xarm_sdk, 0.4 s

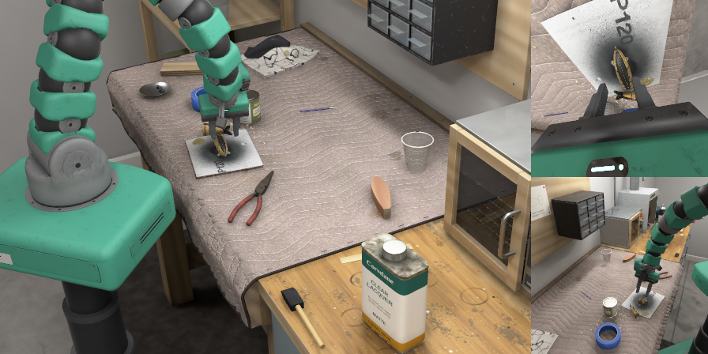R 445 -138 59, 31 21 -93, -53 85 1, 44. Camera -1071 -898 980, 78 34 -53, 36 -93 -7
arm.set_servo_cartesian([445.3, -138.3, 58.7, 179.2, 21.9, -148.1])
arm.set_gripper_position(338)

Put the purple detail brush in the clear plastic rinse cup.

arm.set_servo_cartesian([517.7, -174.8, 76.3, 177.3, 15.8, -174.7])
arm.set_gripper_position(292)
